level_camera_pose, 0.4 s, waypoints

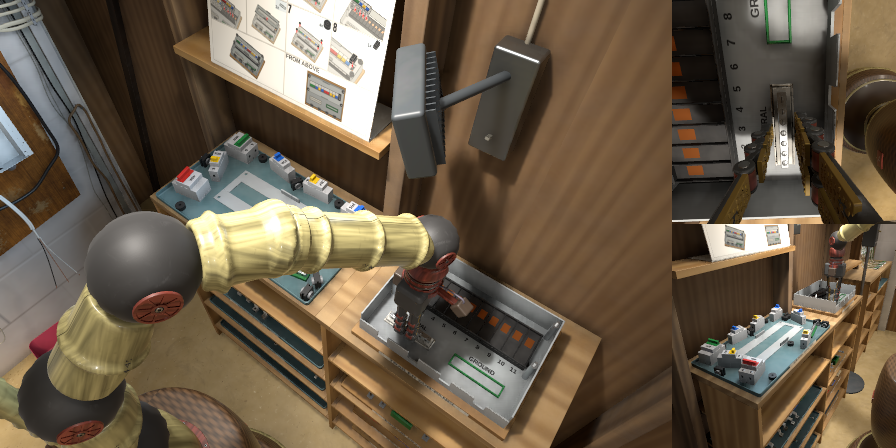R 137 865 420, 0 100 0, -62 0 -78, 25. Base. Camera 919, -1 79 61, 100 1 0
R534716355500600500438500422025 B500500500

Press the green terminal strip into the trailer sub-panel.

R531708356500600500439501420025
